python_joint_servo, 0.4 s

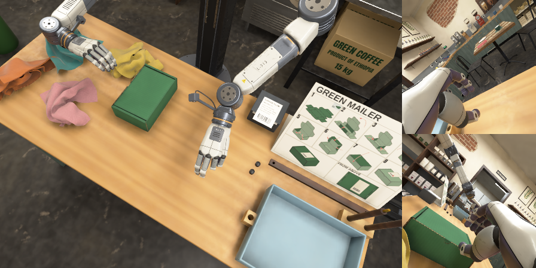R joints 48 8 -27 42 108 -86 -96, 602 -2 138, -8 72 -69, -13 68 72, 32, tips 15 23 124, 21 70 126, 4 70 125, -12 71 122, -27 73 110. L joints 85 61 -114 78 8 -33 99, 702 493 152, 42 18 -89, -85 -26 -45, 36, tips 15 -21 125, 23 -72 125, 6 -72 125, -10 -40 66, -21 -39 59. Torso joints 753. Base. Camera 930 590 884, -38 -21 -90, -60 80 7
right.servo_j([0.833, 0.143, -0.465, 0.741, 1.889, -1.505, -1.678])
right.gripper.move(0.032)
right.move_thumb(0.015, 0.023, 0.124)
right.move_index(0.021, 0.070, 0.126)
right.move_middle(0.004, 0.070, 0.125)
right.move_ring(-0.012, 0.071, 0.122)
right.move_little(-0.027, 0.073, 0.110)
left.servo_j([1.478, 1.059, -1.981, 1.369, 0.144, -0.567, 1.734])
left.gripper.move(0.036)
left.move_thumb(0.015, -0.021, 0.125)
left.move_index(0.023, -0.072, 0.125)
left.move_middle(0.006, -0.072, 0.125)
left.move_ring(-0.010, -0.040, 0.066)
left.move_little(-0.021, -0.039, 0.059)
torso.move(0.753)
base.move(0.000, 0.000, 0.000)

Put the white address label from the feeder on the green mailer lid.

right.move_middle(0.004, 0.070, 0.126)
left.servo_j([1.481, 1.109, -2.031, 1.310, 0.486, -0.616, 1.610])
left.gripper.move(0.035)
left.move_ring(-0.010, -0.040, 0.067)
